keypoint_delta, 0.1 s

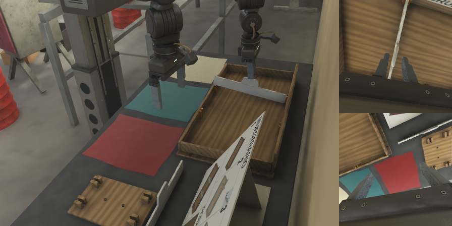R -33 475 751, 0 100 0, -53 0 -85, 110. L 270 615 1080, 9 100 -3, -40 1 -92, 30. Base. Camera 734, -4 58 81, 100 7 0

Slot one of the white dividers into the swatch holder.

R500500500 L502501499496500502496500502
